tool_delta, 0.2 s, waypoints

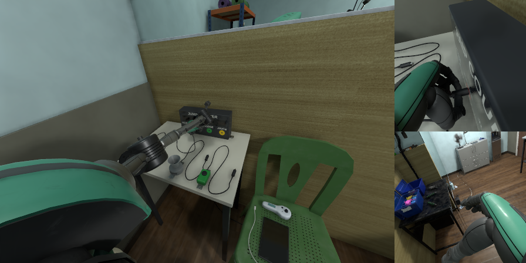R 585 43 -188, 69 58 43, 55 -3 -83, 96, tips 15 -12 123, 21 106 124, 4 106 125, -13 107 122, -28 104 102. L -48 463 723, 17 87 45, 94 0 -35, 0, tips 13 -36 105, 18 -58 109, 7 -45 63, -10 -42 56, -22 -41 51. Base. Head 42 27. Camera 499, -5 54 84, 100 9 0

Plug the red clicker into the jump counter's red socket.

R501498504500500500500 L507505504499500501499t508478485i505525481m500501500r500500501l500500500 B500500500
